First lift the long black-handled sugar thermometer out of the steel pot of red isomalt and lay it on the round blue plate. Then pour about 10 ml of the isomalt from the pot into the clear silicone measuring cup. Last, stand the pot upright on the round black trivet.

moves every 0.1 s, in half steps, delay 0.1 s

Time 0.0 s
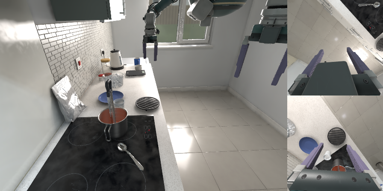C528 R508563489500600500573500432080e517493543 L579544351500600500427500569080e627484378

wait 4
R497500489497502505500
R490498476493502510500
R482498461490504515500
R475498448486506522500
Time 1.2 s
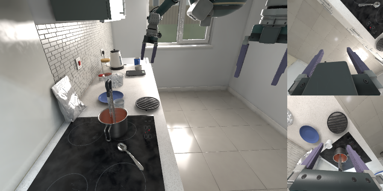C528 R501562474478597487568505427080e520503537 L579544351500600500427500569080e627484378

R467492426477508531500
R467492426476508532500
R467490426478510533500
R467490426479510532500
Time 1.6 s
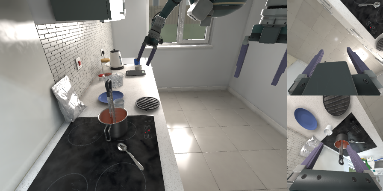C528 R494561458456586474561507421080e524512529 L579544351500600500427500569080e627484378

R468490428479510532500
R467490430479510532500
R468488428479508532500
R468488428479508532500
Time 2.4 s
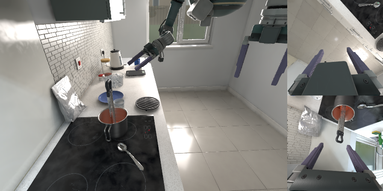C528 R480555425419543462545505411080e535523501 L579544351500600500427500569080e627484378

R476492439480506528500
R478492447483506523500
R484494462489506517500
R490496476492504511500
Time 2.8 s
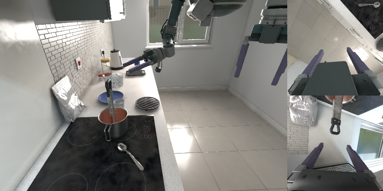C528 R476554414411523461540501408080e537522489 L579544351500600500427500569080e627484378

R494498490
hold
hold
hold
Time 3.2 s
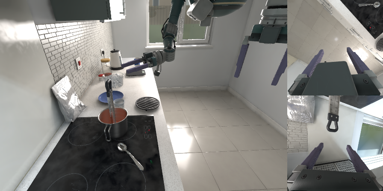C528 R475553411409517462538500408080e537520484 L579544351500600500427500569080e627484378

hold
hold
hold
hold
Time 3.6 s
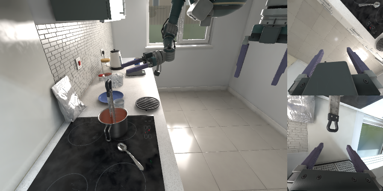C528 R475553411409517462539500408080e537520484 L579544351500600500427500569080e627484378

R500500500 L500502500
L500504500
Re498508504 L500506500e500508500
L500510500e500512500
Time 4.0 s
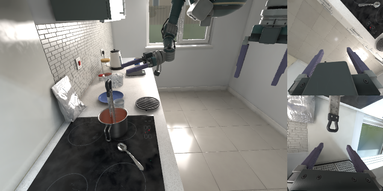C528 R475553411409518462538500408080e537520484 L579544351500600500427500569080e627485378

R500500500e499518506 L500512500e500514500
Re499518506 L500514500e500514500
Re498520508 L500516500e500516500
Re498522508 L500520500e500520500
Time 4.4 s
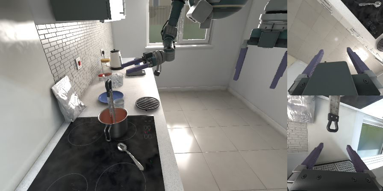C528 R475553411409518462538500408080e537525486 L579547351500600500427500569080e627488378

Re498526508 L500524500e500524500
Re498528508 L500526500e500526500
Re498530508 L500528500e500528500
R500498500e498532508 L500530500e500530500
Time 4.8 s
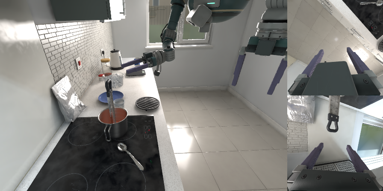C528 R475553411409518462539500408080e536529487 L579552351500600500427500569080e627492378

Re497534505 L500532500e500532500
Re497536505 L500534500e500534500
Re497538505 L500536500e500538500
Re496540503 L500538500e500540500
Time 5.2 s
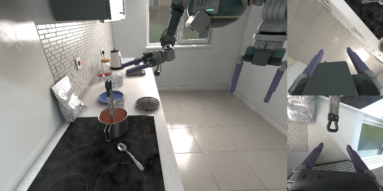C528 R475553411409518462539500408080e536536488 L579559351500600500427500569080e627499378

Re495540502 L500540500e500540500
R500498500e496540500 L500542500e500542500
Re496540498 L500542500e500542500
Re496540495 L500544500e500544500
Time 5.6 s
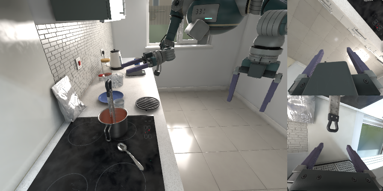C528 R475553411409518462539500408080e535546489 L579568351500600500427500569080e627510378

Re494540494 L500546500e500544500
Re494540494 L500546500e500544500
Re495540493 L500546500e500544500
Re494538490 L500548500e500546500
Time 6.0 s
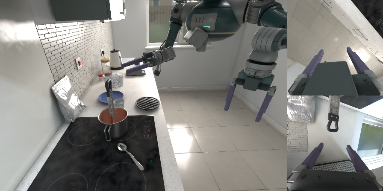C528 R475553411409518462539500408080e534553488 L579577351500600500427500569080e627517378

Re494536490 L500548500e499546502
Re495534488 L500546500e500544500
Re495534488 L500542500e500542500
Re493534487 L500540500e500540500
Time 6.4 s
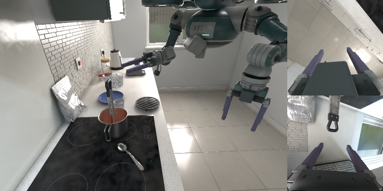C528 R475553411409518462538500408080e532562485 L579588351500600500427500569080e627529379

Re491534486 L500540500e500540500
Re492534485 L500542500e500542500
Re493532483 L500542500e500542500
Re493530483 L500542500e500542500
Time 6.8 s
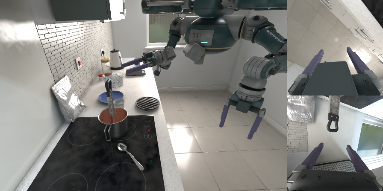C528 R475553411409518462539500408080e531569482 L579597351500600500427500569080e627537379

Re492530482 L500540500e500540500
Re492530482 L500542500e500542500
Re493528480 L498542499e500542500
Re493528480 L500542500e500542500
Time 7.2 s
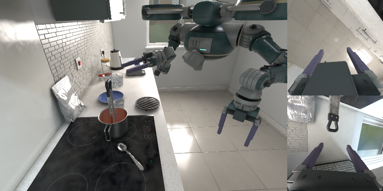C528 R475553411409518462539500408080e529575478 L579606351500600500427500569080e627546379

Re493526480 L500540500e500542500
Re493526480 L500540500e500542500
R500500500e491524479 L500540500e500540500
Re491524479 L500536500e501540498
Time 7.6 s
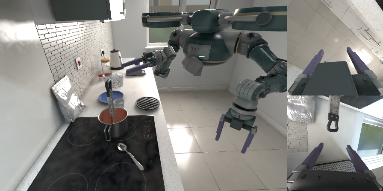C528 R475553411409518462539500408080e528579475 L579613351500600500427500569080e627553379

Re492522477 L500532500e501540498
Re493520480 L500532500e500536500
Re493516483 L500530500e500532500
Re496512486 L500528500e500528500
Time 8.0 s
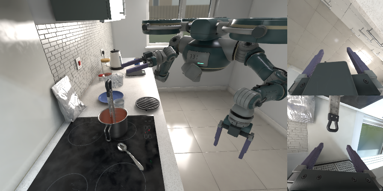C528 R475553411409518462539500408080e526584470 L579621351500600500427500569080e627561378

R500502500e497510489 L500526500e500524500
Re496510491 L500524500e500522500
Re496508491 L500520500e500520500
Re498508492 L500516500e500518500
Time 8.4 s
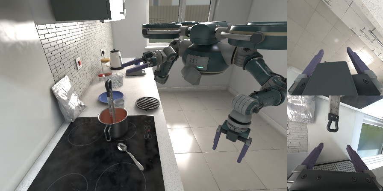C528 R475553411409518462538500408080e525586467 L579626351500600500427500569080e627566378

L500514500e500514500
L500512500e500512500
R500502500 L500510500
hold
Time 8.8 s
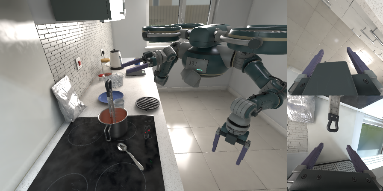C528 R475553411409518462538500408080e525587465 L579629351500600500427500569080e627570378

L500504500
hold
hold
hold
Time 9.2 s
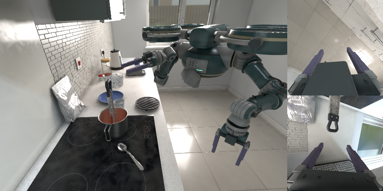C528 R475553411409518462538500408080e525587466 L579630351500600500427500569080e627570378

hold
hold
hold
hold
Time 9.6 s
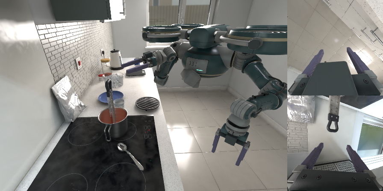C528 R475553411409517462538500408080e525588466 L579630351500600500427500569080e627570378

hold
hold
hold
hold
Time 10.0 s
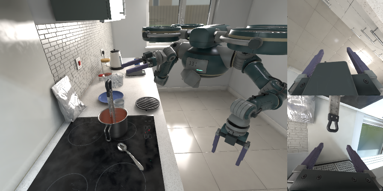C528 R475553411409518462538500408080e525588466 L579630351500600500427500569080e627570378

hold
hold
hold
hold
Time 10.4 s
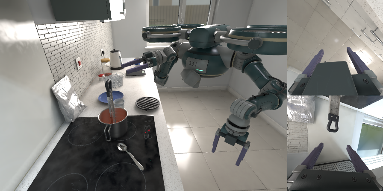C528 R475553411409518462538500408080e525588466 L579630351500600500427500569080e627570378

hold
hold
hold
hold
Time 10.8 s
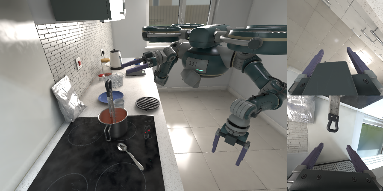C528 R475553411409518462538500408080e525588466 L579630351500600500427500569080e627570378

hold
hold
hold
hold
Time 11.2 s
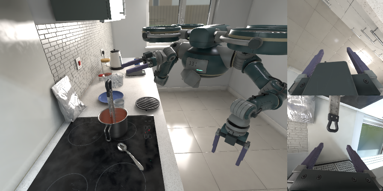C528 R475553411409518462538500408080e525588466 L579630351500600500427500569080e627570378

hold
hold
hold
hold
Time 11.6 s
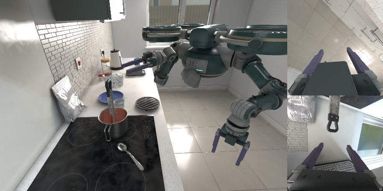C528 R475553411409518462538500408080e525588466 L579630351500600500427500569080e627570378

hold
hold
hold
hold
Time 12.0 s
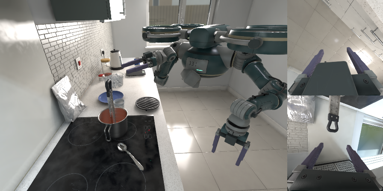C528 R475553411409518462538500408080e525588466 L579630351500600500427500569080e627570378

hold
hold
hold
hold
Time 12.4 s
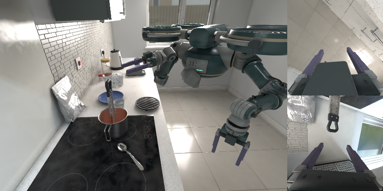C528 R475553411409518462538500408080e525588466 L579630351500600500427500569080e627570378

hold
hold
hold
hold
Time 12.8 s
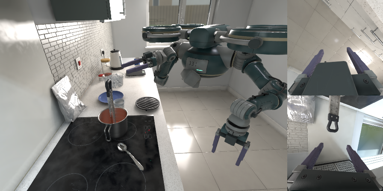C528 R475553411409518462538500408080e525588466 L579630351500600500427500569080e627570378

hold
hold
hold
hold
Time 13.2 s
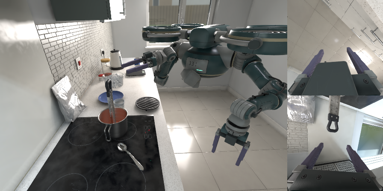C528 R475553411409518462538500408080e525588466 L579630351500600500427500569080e627570378

hold
hold
hold
hold
